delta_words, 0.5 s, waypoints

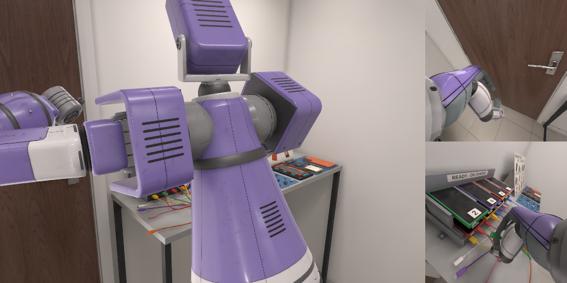R -186 466 1108, -19 97 13, 60 1 80, 1, tips 17 35 105, 18 57 107, 7 45 62, -10 43 56. L -438 295 793, 3 94 34, 100 0 -9, 12, tips 18 -28 106, 18 -66 108, 6 -44 74, -10 -40 66. Base. Camera 1428, 0 27 96, 100 -1 0

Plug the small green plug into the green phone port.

R left 1 down 12 away 37 cw 13 close 1t501507496i501491495m500500500r500499501 L right 0 open 1t500500501i500500499m500500500r500500500 B500500500
